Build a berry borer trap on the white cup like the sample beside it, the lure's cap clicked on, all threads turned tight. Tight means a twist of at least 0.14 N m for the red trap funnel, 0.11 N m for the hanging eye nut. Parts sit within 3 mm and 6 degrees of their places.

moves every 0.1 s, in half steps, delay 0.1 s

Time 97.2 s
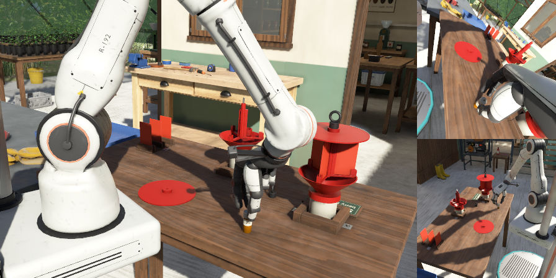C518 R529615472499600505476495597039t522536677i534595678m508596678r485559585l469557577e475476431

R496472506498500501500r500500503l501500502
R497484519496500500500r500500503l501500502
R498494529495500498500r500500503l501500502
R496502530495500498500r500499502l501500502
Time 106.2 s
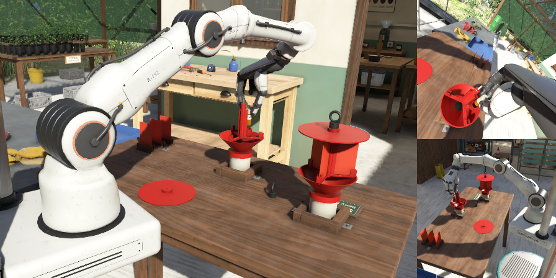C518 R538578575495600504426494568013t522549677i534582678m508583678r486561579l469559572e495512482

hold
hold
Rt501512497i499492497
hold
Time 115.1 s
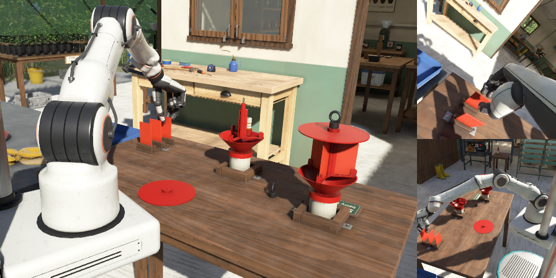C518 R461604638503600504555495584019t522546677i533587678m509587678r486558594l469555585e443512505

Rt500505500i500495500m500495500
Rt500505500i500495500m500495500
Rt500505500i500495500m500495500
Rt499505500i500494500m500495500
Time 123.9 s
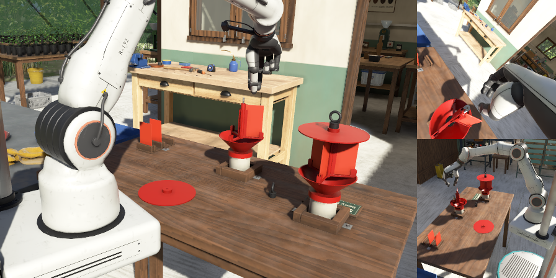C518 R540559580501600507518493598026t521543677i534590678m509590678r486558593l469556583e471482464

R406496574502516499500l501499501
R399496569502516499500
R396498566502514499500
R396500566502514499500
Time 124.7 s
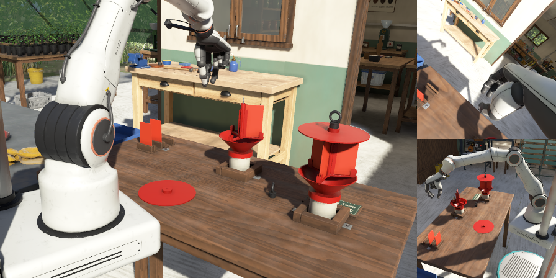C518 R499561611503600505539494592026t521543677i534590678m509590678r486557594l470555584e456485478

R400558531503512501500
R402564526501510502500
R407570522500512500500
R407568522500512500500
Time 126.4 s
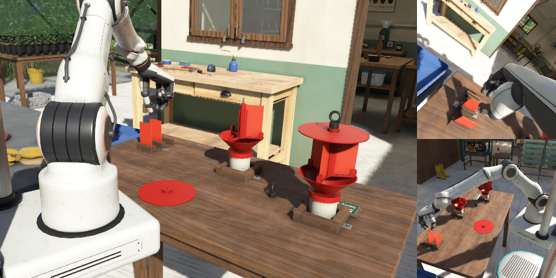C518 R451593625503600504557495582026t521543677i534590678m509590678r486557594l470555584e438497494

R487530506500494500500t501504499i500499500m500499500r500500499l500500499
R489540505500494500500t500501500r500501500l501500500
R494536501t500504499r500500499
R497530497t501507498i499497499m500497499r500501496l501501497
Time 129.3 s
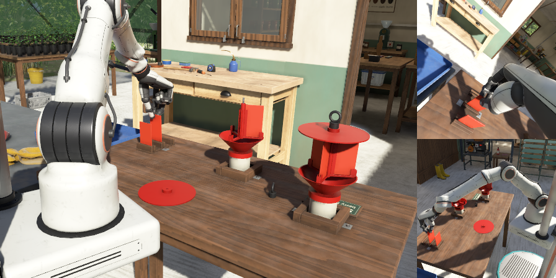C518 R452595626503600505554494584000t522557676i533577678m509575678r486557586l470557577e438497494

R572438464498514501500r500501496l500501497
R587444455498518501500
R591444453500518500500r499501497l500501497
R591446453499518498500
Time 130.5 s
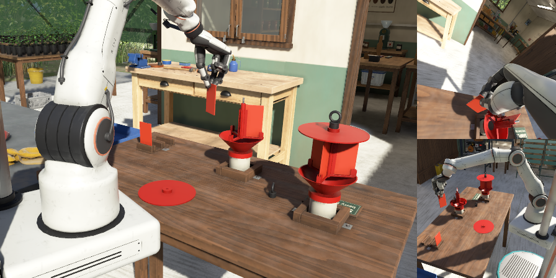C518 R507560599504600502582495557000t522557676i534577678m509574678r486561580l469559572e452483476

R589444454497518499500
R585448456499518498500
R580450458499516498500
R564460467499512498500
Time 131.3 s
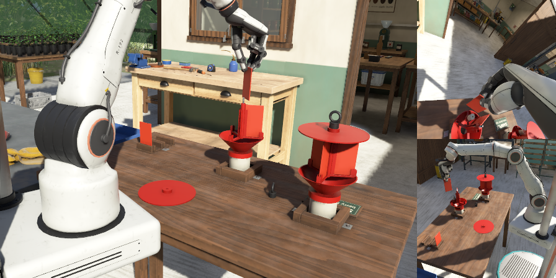C518 R535544586504600501592496540000t522557676i534577678m509574678r486561580l469559572e461483473

hold
Rt501518494m499489494
hold
hold
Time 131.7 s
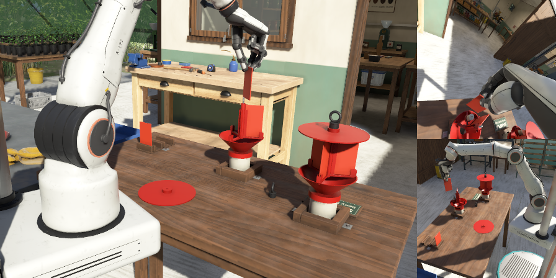C518 R535544586505600500592495540000t522556677i534576678m509574678r486561580l469559572e461483473

hold
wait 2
R478498486500494500500
R460500474500490500500
R456502465499488498500
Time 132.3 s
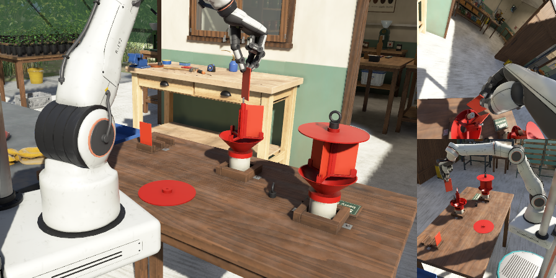C518 R532544584505600500590496542000t522556677i534577678m509574678r486561580l469559572e460482472

R467510464499490498500
R484516474500494500500
R496520486
R502522495
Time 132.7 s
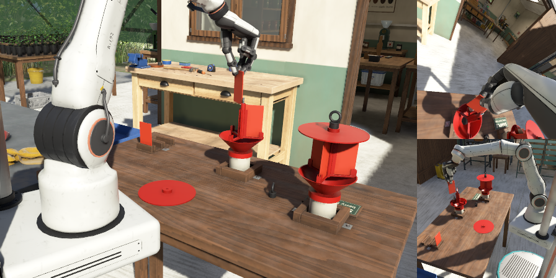C518 R527547579506600501588494548000t522556677i534577678m509574678r486561580l469559572e455477463

R501518497
R500510496
hold
hold
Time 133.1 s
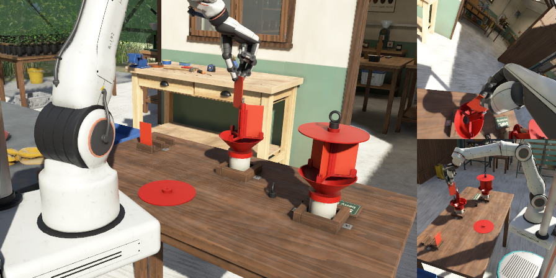C518 R527550579506600500588495548000t522556677i534577678m509574678r486561580l469559572e455477463

hold
hold
R500518496
R500538496
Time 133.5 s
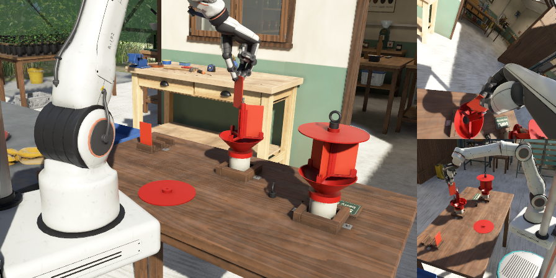C518 R527552578506600500588495548000t522556677i534577678m509574678r486561580l469559572e455477463

R500552496
R500556496
R499552494
R500538496
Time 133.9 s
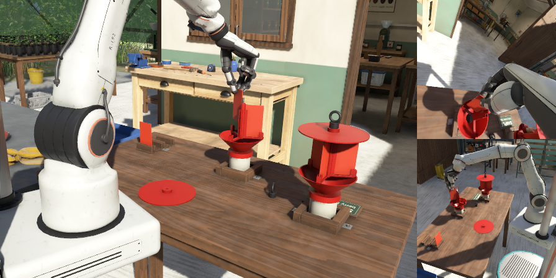C518 R527563578505600500588495548000t522556677i534577678m509574678r486561580l469559572e456478465

R500530496
R498528496
R499526498t501517494m499488493
R499522498
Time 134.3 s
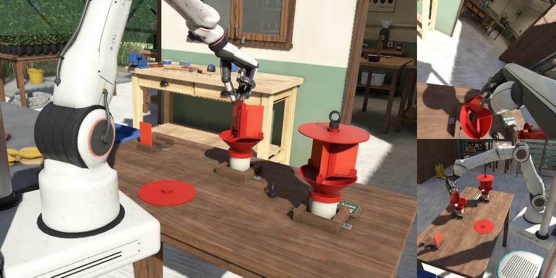C518 R527570578506600500588495548000t522556677i534577678m509574678r486561580l469559572e457479466

R498514496
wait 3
Rt500509497i499496498m499494497
Rt500499500i500499500m500499500
R500500496500498500500i500501500m500501500
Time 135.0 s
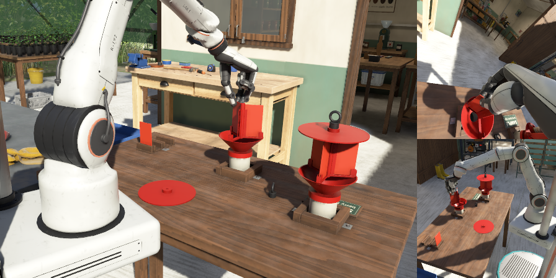C518 R527572578506600501588495548000t521556677i534576677m509574677r486561580l469559572e457479467

Rt500499500i500502500m500502500
Rt500499500i500503500m500503500
Rt500498500i500503500m500503500
R501494497500498500500t500492500i500509501m500510500r500497504l501498504
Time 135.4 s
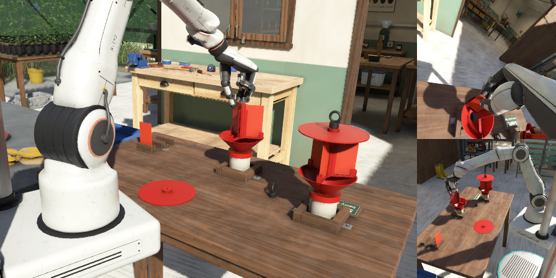C518 R527573578506600501587495548003t521554677i534579678m509576678r486561580l469559572e457479467

R501490497t500490500i500511500m500513500r500496505l500498505
R498476496i500508500r500497509l501498508
R497460497500502500500i500504500r500500506l501499506
R487440501r500500504l500500504
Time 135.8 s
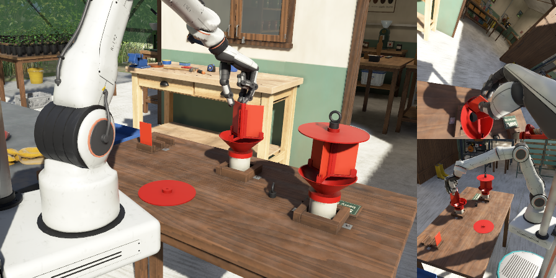C518 R527571578506600500587495549023t521544677i534589678m509589678r486557585l469557577e457479466

R473436508500498500500r500500503l500500502
R440456522500490500500r500500503l500500502
R407484537500484500500r500500503l501500502
R392498543501482502500r500500503
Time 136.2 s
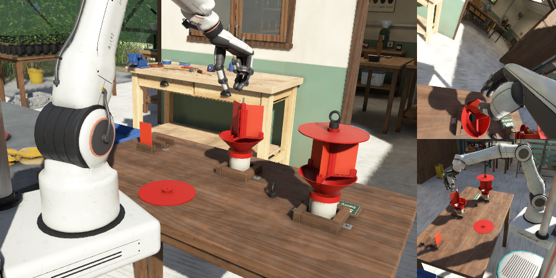C518 R520559581506600501586495551026t521543677i534590678m509590678r486557591l469556582e454477464

R390500542501482502500l501499501
R390500542501482502500l500499501
R391506541501482502500
R394520542501482502500
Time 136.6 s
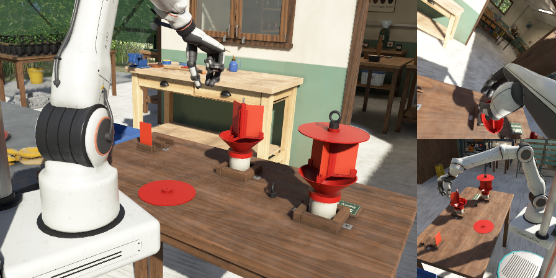C518 R493560592506600502577495564026t521543677i534590678m509590678r486557594l469556584e447477467

R396534542503482503500
R402550537503482503500
R410566533502484504500
R418576532502486504500
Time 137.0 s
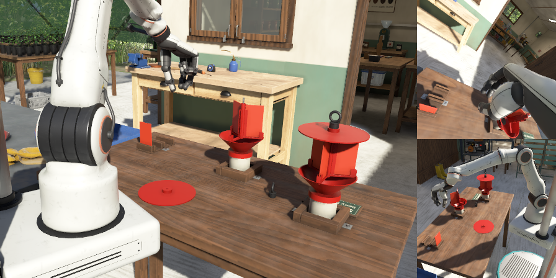C518 R473567601505600503569494573026t521543677i534590678m509590678r486557594l469555584e443479471

R420580531501486502500
R427576528503488501500
R434568525503488503500
R451550517
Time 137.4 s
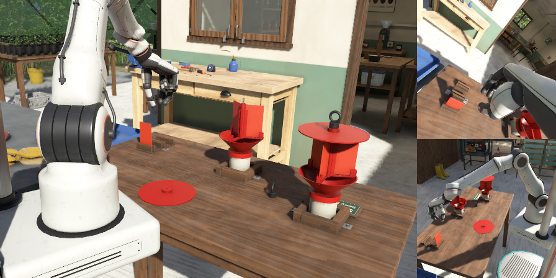C518 R455584608504600503561495579026t521543677i534590678m509590678r486557594l469555584e439484479

R468532512501494502500
R485514506
R496506500
hold
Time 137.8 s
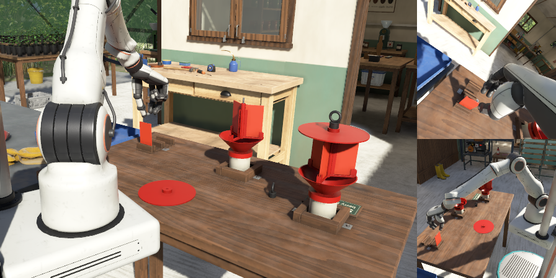C518 R447592611503600503557495582026t521543677i534590678m509590678r486557594l469555584e436488484

hold
hold
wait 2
R503498497
hold
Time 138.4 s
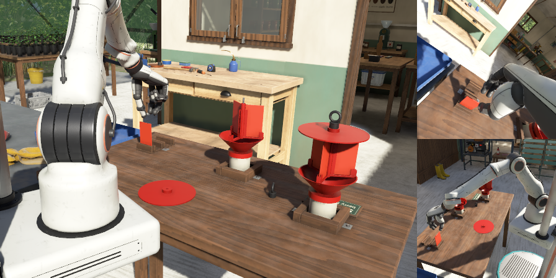C518 R447593611503600504557495582026t521543677i534590678m509590678r486557594l469555584e436488484

R501496497
hold
hold
R493516503502496499500t500501500i500499500m500499500
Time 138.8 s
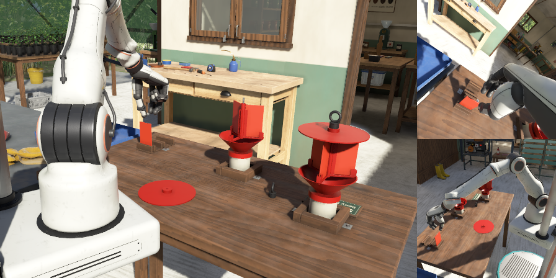C518 R447593611503600504557495582026t521543677i534590678m509590678r486557594l469555584e437488484

R487532506502494499500
R489542505500496500500
R495538502
R497530499
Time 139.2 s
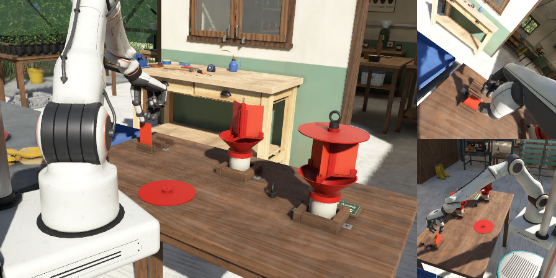C518 R445600613503600504555495584024t521544677i534589678m509589678r486557594l469555584e436490486

R498522496
R498510496
R499502498
hold
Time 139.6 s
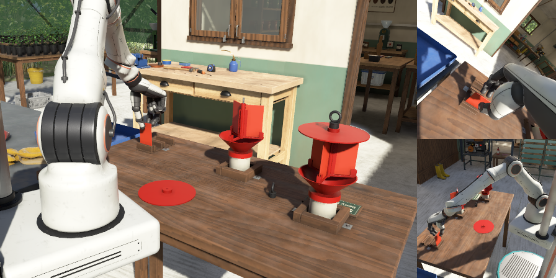C518 R445604613503600504555495584024t521544677i534589678m509589678r486557594l469555584e436492488

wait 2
Rt500506500i500495500m500495500
hold
Rt500506500i500495500m500495500
Rt500505500i500495500m500495500
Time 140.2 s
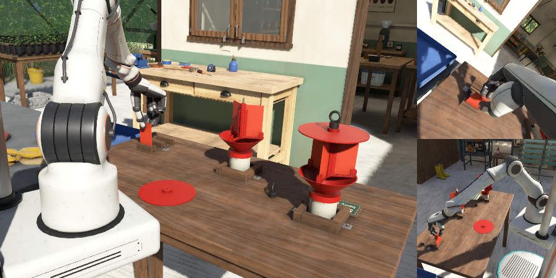C518 R445604613503600504555495584015t522549677i534585678m509585678r486557594l469555584e436492489

Rt500505500i500495500m500495500
Rt500505500i500495500m500495500
Rt500505500i500495500m500495500
Rt500505500i500495500m500495500
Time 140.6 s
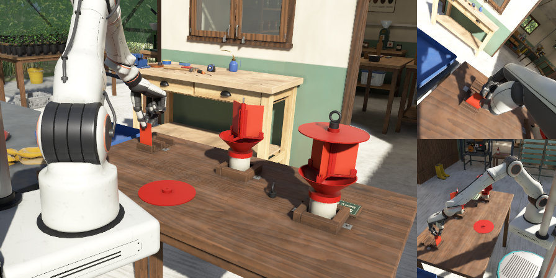C518 R445604613503600504555495584003t522555677i534579678m509579678r486557594l469555584e436492489

R501488497t500501500m500498500
R501468497t500508497i499497498m499498498r500500498l501500499
R504444489500502500500t501515494i498495497m499495496r500500496l501501496
R512422477500508500500t502520492i498493496m499492495r500500496
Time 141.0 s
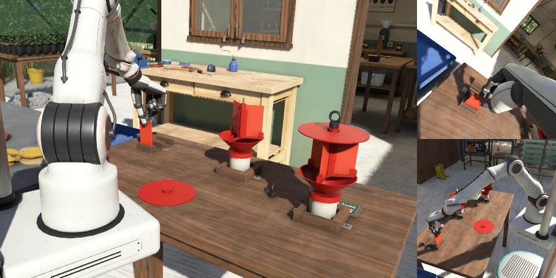C518 R445600613503600504555495583000t521556677i534577678m509577678r486557593l470556584e436491488

R522410462500518500500i498492497r500500496l501501496
R532406444500528500500t502517494i498491497r500500496l501501497
R540408432498534501500r500500496l501501497
R543406429498536501500r500501496l500501497
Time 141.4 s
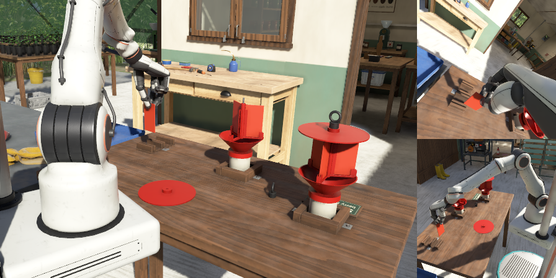C518 R451581604503600505567494574000t521558676i533577678m509577677r486557587l470557578e437483477

R544406430497534499500r500501496l500501497
R544408430497534499500
R545410430496536500500r499501496l500501497
R550412425496540500500
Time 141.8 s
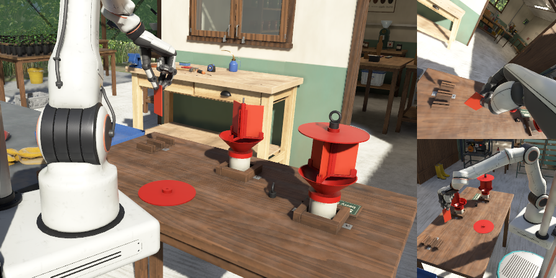C518 R460561589504600504584494554000t521558676i533577678m509577677r486558583l470558575e438476464

R558422424496544500500
R570438421496548500500m499492497r500502498l500501499
R582462422496550500500
R592480422496554500500
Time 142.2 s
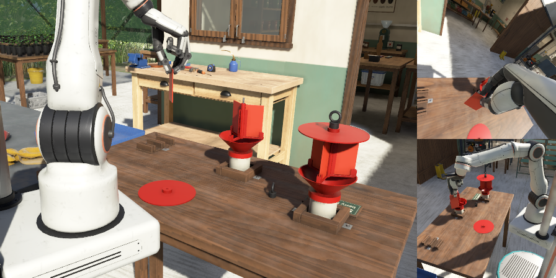C518 R474545573504600502597496523000t521558676i533577678m508577677r486560580l469560573e440473456

R598492424496558500500
R600496425497558499500
R604500430497558499500
R609500441496556500500
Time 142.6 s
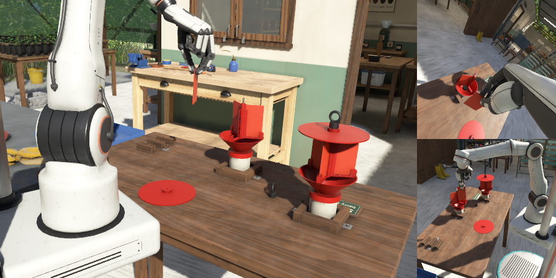C518 R495543557503600500598497481000t521558676i533577678m508577677r486560580l469560572e443473455

R612502461496552500500
R611502484497544497500
R595502497497534497500
R566502506497522499500
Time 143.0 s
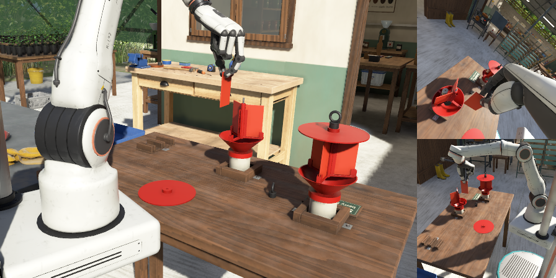C518 R518543551502600498585497448000t521558676i533577678m508577677r486560580l469560572e451477465

R537500505499512498500
R515498500
R505498498
hold
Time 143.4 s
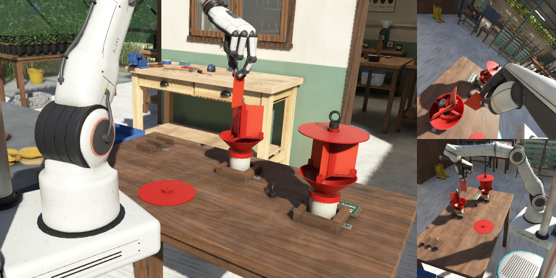C518 R525544552502600497581496441000t521558676i533577678m508577677r486560580l469560572e457482472

hold
hold
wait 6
R498496495
hold
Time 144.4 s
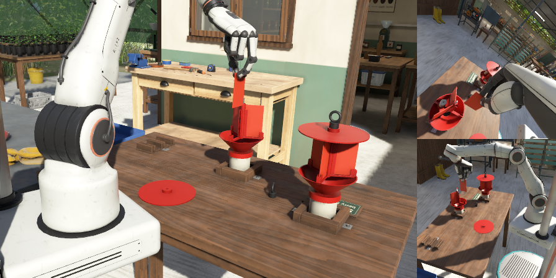C518 R525544552503600497581496442000t521558676i533577678m508577677r486560580l469560572e457482473

hold
R500498496
hold
R499498498t501517494r499501499
R491498510
R488502523501500497500
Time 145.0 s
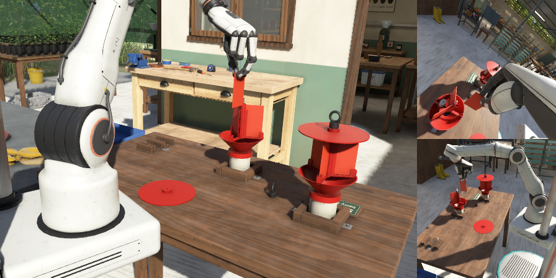C518 R525544553503600497581496442000t521558676i533577678m508577677r486561579l469560572e457482473

R494508522
R502514514
R504516505502500499500
R502516499
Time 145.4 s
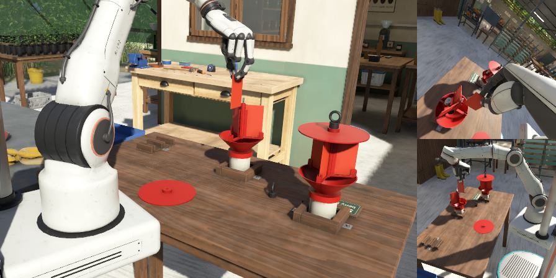C518 R524547557504600497581495441000t521558676i533577678m508577677r485561579l469560572e457485477

R498514496
R498512496
R501506497
hold
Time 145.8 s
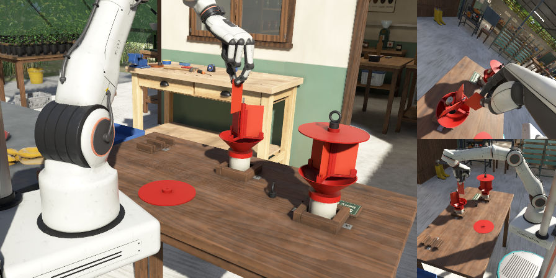C518 R524550558504600497581495441000t521558676i533577678m508577677r485561579l469560572e457485477

hold
R498498496
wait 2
R501516497
R502538499
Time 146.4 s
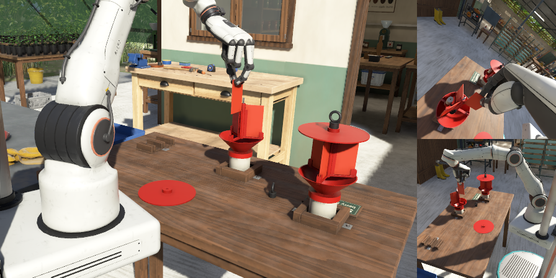C518 R524550558504600497581495441000t521558676i533577678m508577677r485561579l469560572e457485477

R502554499
R499556498
R498550496
R501540497
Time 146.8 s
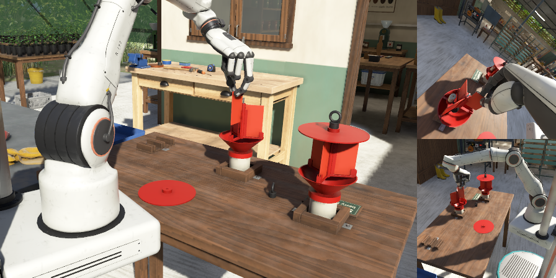C518 R524561558504600497581495441000t521558676i533577678m508577677r485561579l469560572e457486478

R501532497
R498528496
R498524496
R498522496
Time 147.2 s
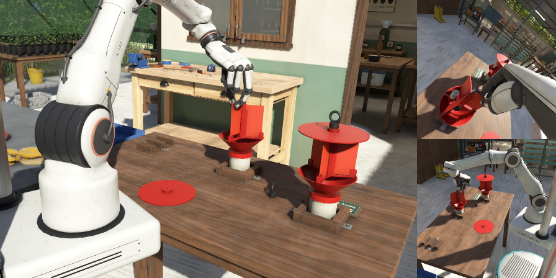C518 R525569558504600497581495441000t521558676i533577678m508577677r485561579l469560572e458487479

R500512496
hold
hold
hold
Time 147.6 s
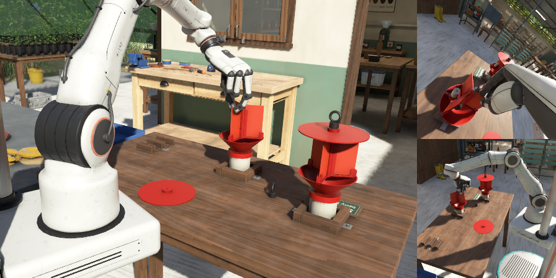C518 R524572558504600497581495441000t521558676i533577678m508577677r485561579l469560572e458487479

Rt500508497i499495498m500496498
Rt500501500i500499500m500499500
Rt500499500i500501500m500501500
R499498498t500499500i500502500m500502500
R499498498500498500500t500499500i500503500m500503500
Rt500498500i500503500m500503500
Rt500491500i500508500m500508500r500498505l501497503
